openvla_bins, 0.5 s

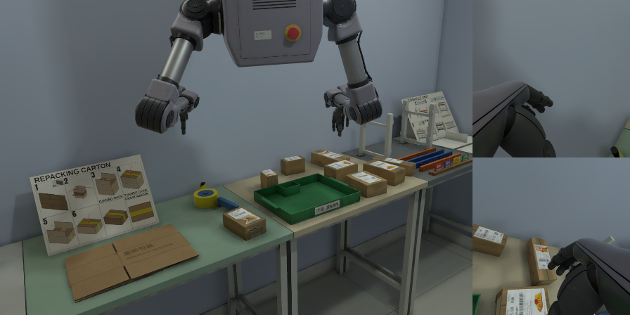R 478 -125 1762, 6 95 32, 7 -32 94, 79, tips 15 0 124, 25 93 126, 5 94 125, -15 94 122, -38 93 108. L -219 -139 1564, 3 80 59, 10 59 -80, 96, tips 15 12 123, 26 -105 124, 5 -106 125, -16 -106 122, -40 -102 103. Base. Camera 1548, -6 -95 -32

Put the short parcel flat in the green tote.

128 128 128 128 128 128 209 128 128 128 128 128 128 128 128 128 128 128 128 128 128 128 128 128 128 128 128 128 255 128 128 128 128 128 128 128 128 128 128 128 128 128 128 128 153 99 180
